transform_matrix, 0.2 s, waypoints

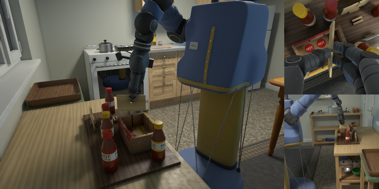R 711 81 186, 11 -19 -98, -70 -71 6, 0, tips 0 -11 176, 15 10 178, -15 9 178. Base. Camera 1108 639 443, -58 -74 -35, -78 63 -3
matrix: 0.707 -0.698 0.113 0.711 -0.675 -0.714 -0.189 0.081 0.212 0.057 -0.976 0.186; gripper: 0.000; thumb: 0.000 -0.011 0.176; index: 0.015 0.010 0.178; middle: -0.015 0.009 0.178
base: 0.000 0.000 0.000

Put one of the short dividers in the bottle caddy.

matrix: 0.804 -0.578 0.140 0.711 -0.556 -0.814 -0.168 0.101 0.211 0.057 -0.976 0.191; thumb: 0.000 0.006 0.167; index: 0.015 -0.004 0.172; middle: -0.015 -0.004 0.171
